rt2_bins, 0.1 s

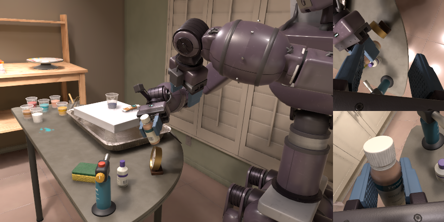R 586 -344 924, 78 50 -37, 41 -86 -30, 32. L 554 -244 1053, -38 -30 -87, 12 92 -37, 61. Camera 1125 151 1222, -74 -60 -31, -64 77 5

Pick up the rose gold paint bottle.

0 126 136 128 126 117 137 184 128 127 125 133 119 118 103
